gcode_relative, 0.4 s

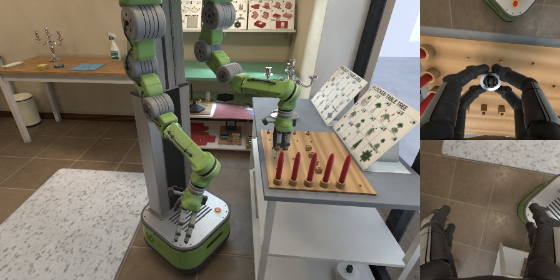R 340 -329 664, -20 -34 -92, -75 66 -8, 126, tips 18 -74 147, 18 74 147, -18 74 147, -18 -74 147. L 461 162 808, 0 0 -100, -62 79 0, 3, tips 20 10 145, 18 -10 145, -18 -9 145, -18 11 145. Base. Camera 850 -750 1379, -57 66 -49, 76 65 -1

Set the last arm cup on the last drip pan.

T2 G91 G1 X6.2 Y56.9 Z60.3 A-0.4 B0.0 C28.9 S0.0
